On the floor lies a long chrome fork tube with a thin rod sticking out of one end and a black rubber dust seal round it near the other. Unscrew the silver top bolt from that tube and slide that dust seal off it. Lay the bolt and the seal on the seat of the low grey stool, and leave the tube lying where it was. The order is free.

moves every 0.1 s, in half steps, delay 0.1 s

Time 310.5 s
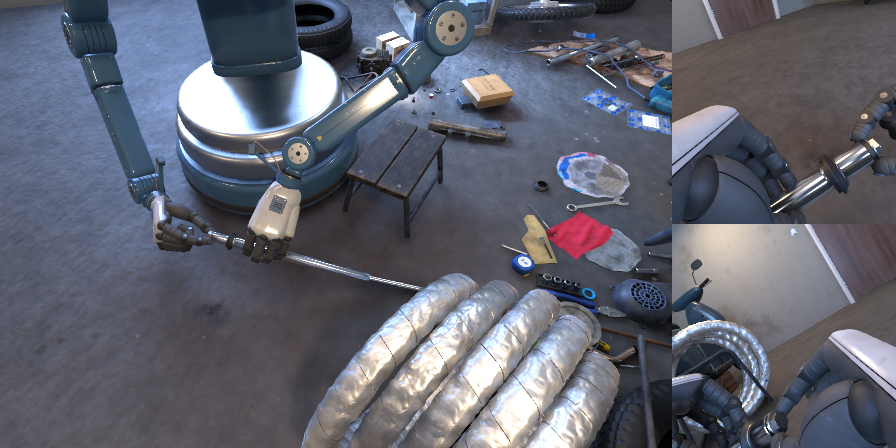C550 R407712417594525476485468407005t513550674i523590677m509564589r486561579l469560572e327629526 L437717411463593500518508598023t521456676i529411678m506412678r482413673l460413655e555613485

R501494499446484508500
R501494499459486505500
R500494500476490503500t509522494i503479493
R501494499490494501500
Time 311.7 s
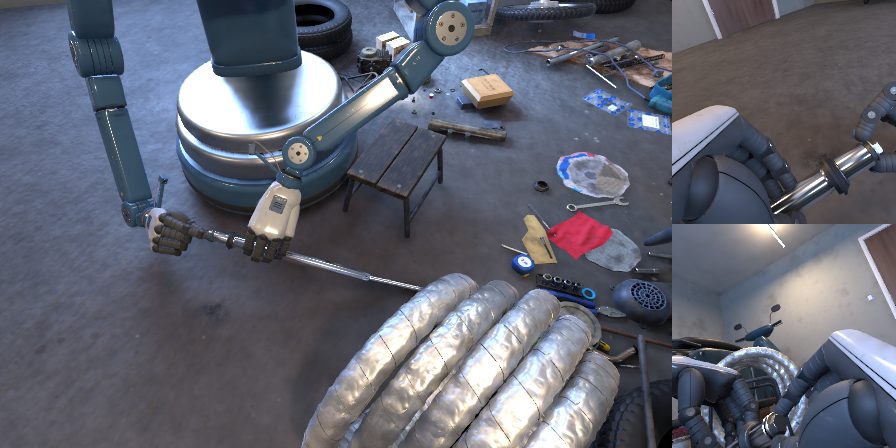C550 R407712417595523478500431428006t512548675i523588676m509564589r486561579l469560572e336633509 L437717412463593500518507598023t521457677i529412678m506413677r482414672l460413655e555613485

R494494503
R496494501500500500500
R503494500t509519495i503484495
hold
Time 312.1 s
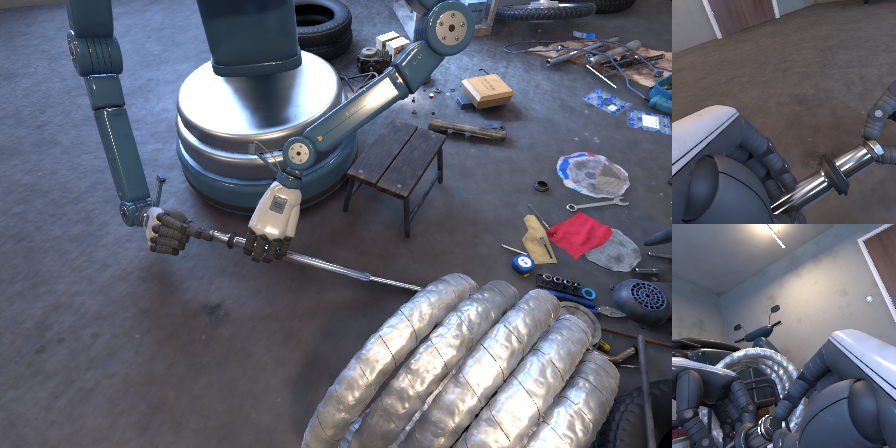C550 R405711417595523477499430428000t513554673i523583675m509564589r486561579l469560572e335633510 L437717411463593500518507598023t521457677i529413677m506413677r482414672l460413655e556613485

Rt510520494i503484495
Rt507515496i501488496
Rt503505499i500496499
Rt500499500i499501500
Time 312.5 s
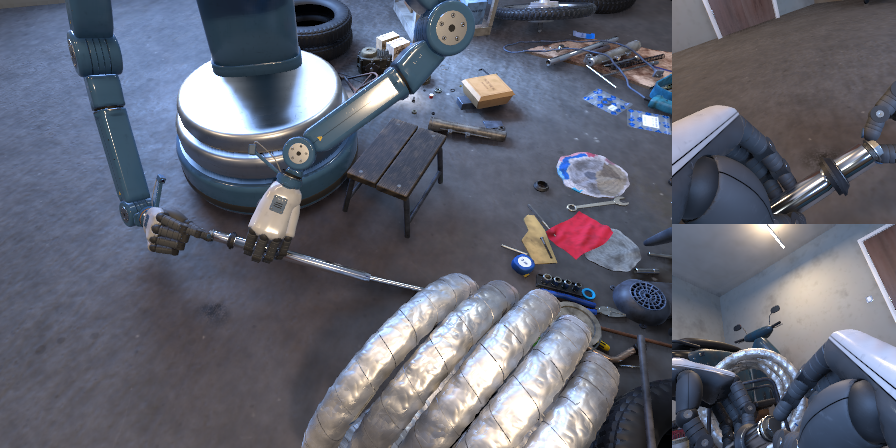C550 R405711417595523477499430428000t512554674i524582675m509564589r486561579l469560572e335633510 L437717411463593500518507598023t521457677i529413677m506413677r482414672l460413655e556613485

Ri500501500
Rt502500500i500501500
Rt503500500i500501500
Rt504498500i500503500
Rt508492501i500508501m500498504r500498503l501498503
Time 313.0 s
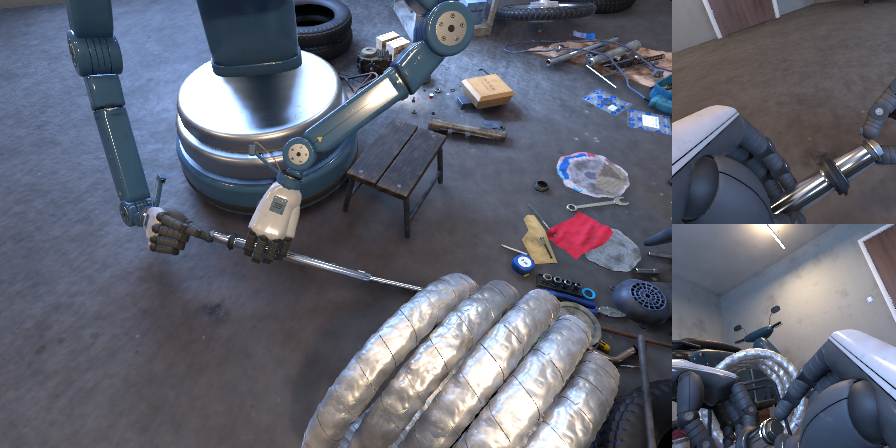C550 R405711417595523477499430428002t509551674i523584676m509564589r486561579l469560572e335633510 L437717411463593500518507598023t521457677i529412678m506413677r482414672l460413655e555613485

Rt512487502i499510502m500499506r500498505l500498505
Rt514487502i499508502m500497507r500495507l501497508
Rt514489501i499505501m500500509r500498508l501498507
Rt507496501i499501501m500500503r500500506l500500504
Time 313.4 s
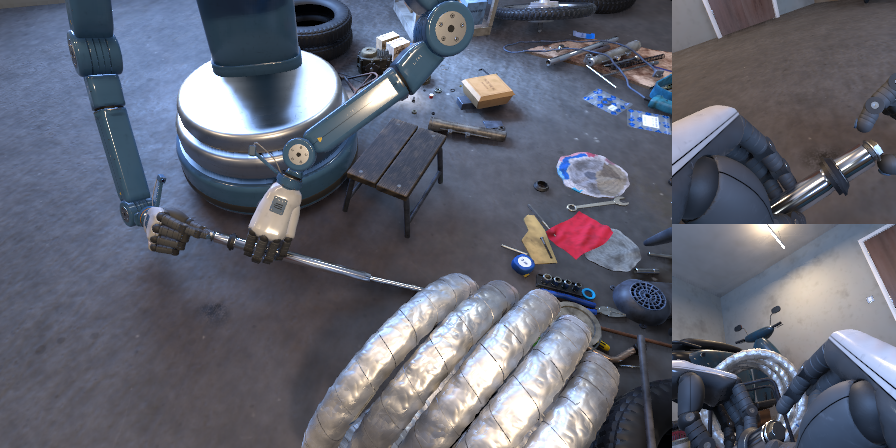C550 R406711417595522477499430428018t519538676i523594677m509562595r486558584l469557577e335633510 L437718411463593500518507598023t521457677i529412678m506413677r482414672l460413655e555613485

Rt499501500m500500503r500501505l500500502
Rt495504500m499500503r500500503l500500503
R500498500504502499500r500500503l501500502
R500498500534510493500m500500503r500500502l501500502
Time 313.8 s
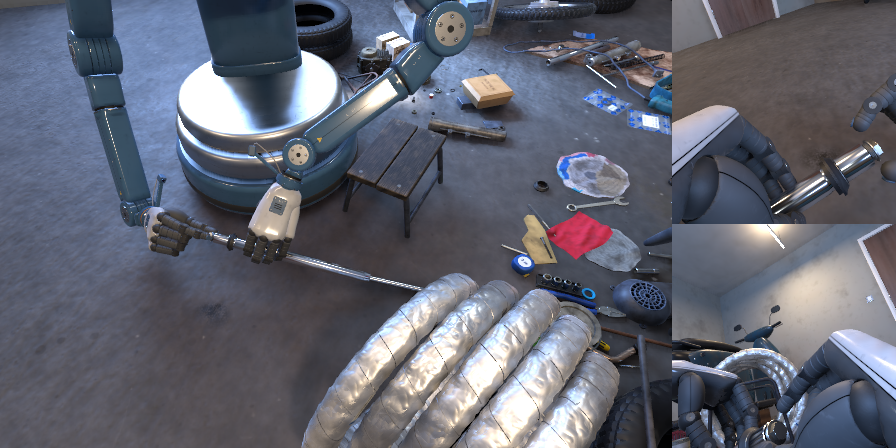C550 R406711417595522477499430428021t523536676i522596678m509561600r486557592l469556582e335633510 L437718411463593500518507598023t521457677i529412678m506413677r482414672l460413655e555613485

R501498501566518487500m500500503l501499501
R501498504582522483500m500501503
R501496501583526485500
R500496503584526486500
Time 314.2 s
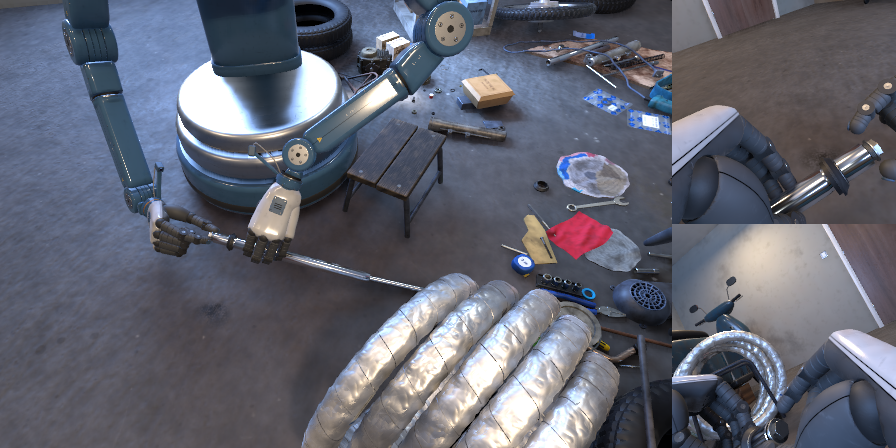C550 R406711417595523478487464408020t521537676i522596678m509561604r486557594l470555584e327629523 L437718411463593500518507598023t521457677i529412678m506413677r482414672l460413655e555613485

R501496504584526486500m500500501
R503496503584526486500
R503498500586524485500
R503498500587524484500
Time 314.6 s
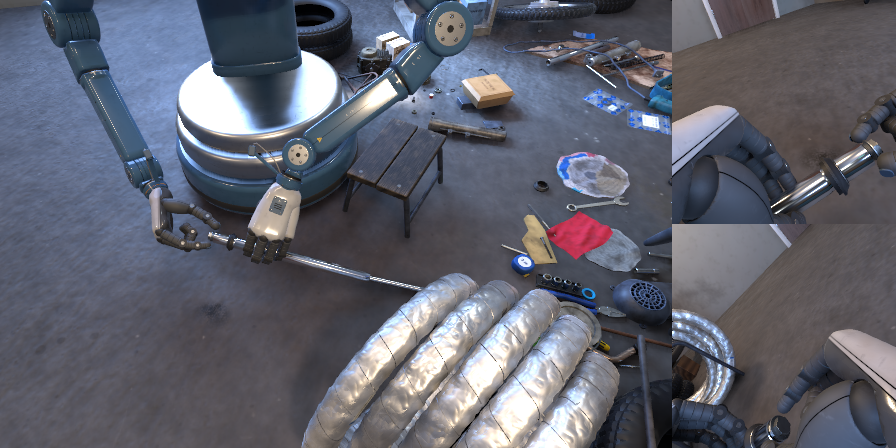C550 R407712417594527476470526408020t521537676i522596678m509561605r486557594l470555584e314622531 L437718411463593500518507598023t521457677i529412678m506413677r482414672l460413655e555613485

R503496500589524485500
R504496502589522485500e429456394
R501496499586518485500
R497500497582516486500
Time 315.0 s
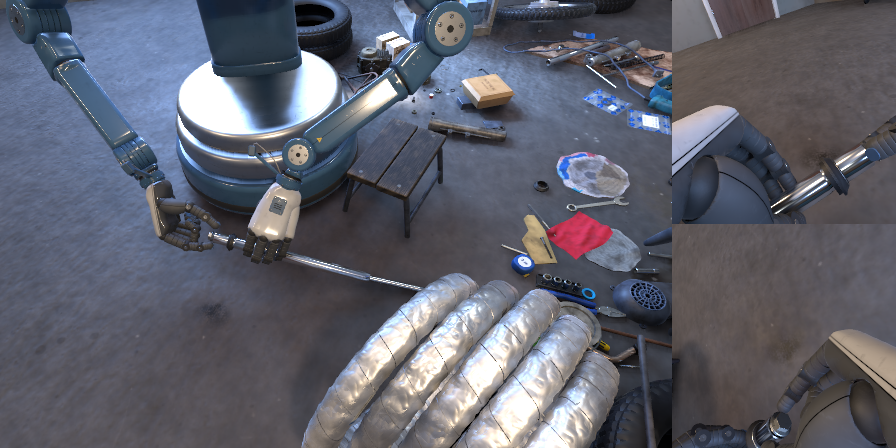C550 R408712417593529477463579451020t521537676i522596678m509561605r486557594l470555584e300614519 L437718411463593500518507598023t521457677i529412678m506413677r482414672l460413655e555613485

R496498498579516486500e476472395
R497496497579516486500e500492425
R499496496580516485500
R503496495586518482500
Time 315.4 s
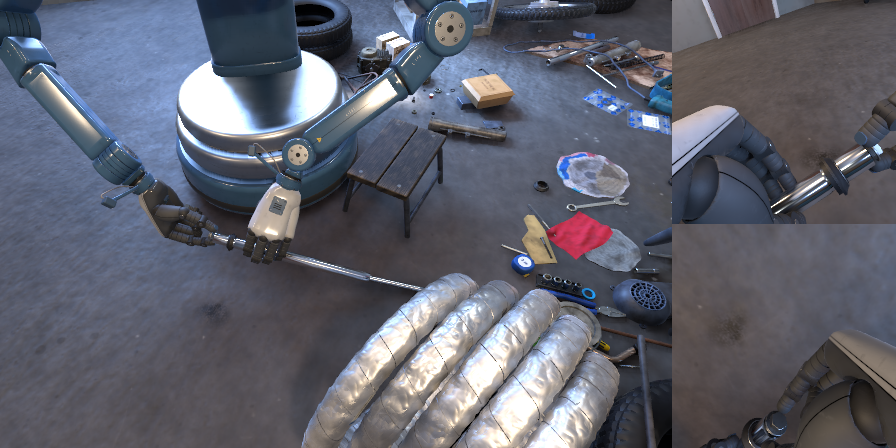C550 R407712417593531479470595510020t521537676i522596678m509561605r486557594l470555584e295609500 L437718411463593500518507598023t521457677i529412678m506413677r482414672l460413655e555613485

R502496493589520480500
R500496492590520478500
R499498493592520480500
R500498492590520481500
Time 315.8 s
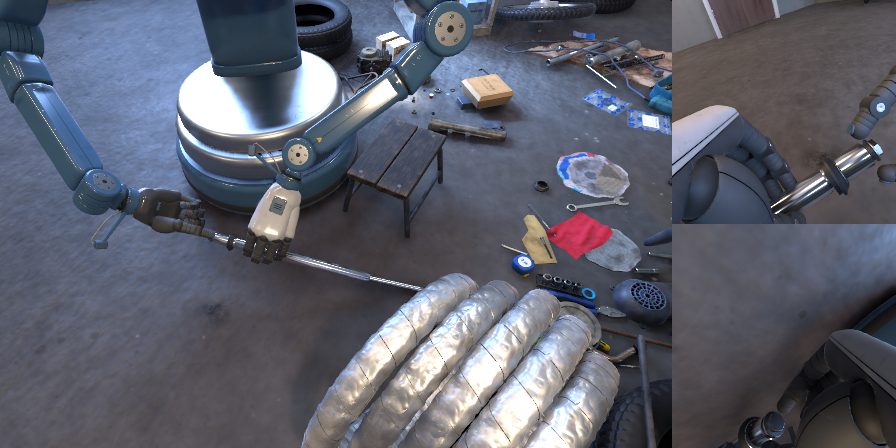C550 R407712418594530483490571569020t521537676i522596678m509561605r486557594l470555584e302612488 L437718411463593500518507598023t521457677i529412678m506413677r482414672l460413655e555613485

R502498493567516485500
R502498493530506492500
Lt504472491i500511497
hold
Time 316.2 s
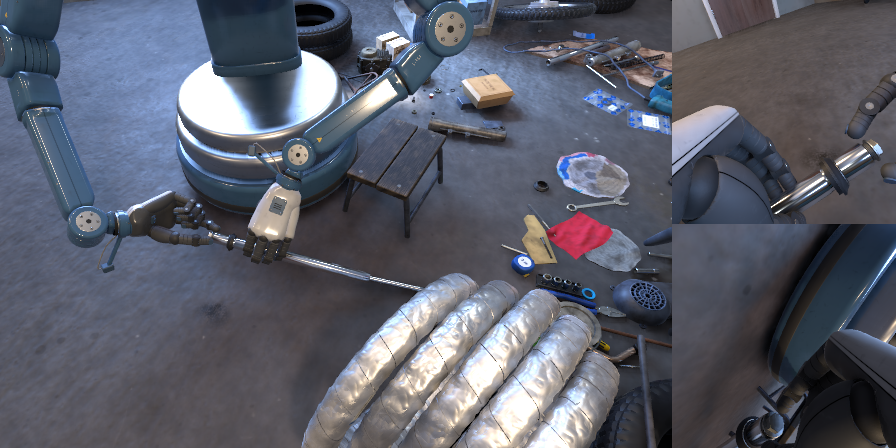C550 R407711417595528486505531595020t521537676i522596678m509561605r486557594l470555584e312617479 L437718411463593500518507598023t521457677i529412678m506413677r482414672l460413655e555613485

R501500499
hold
hold
R500500500
hold
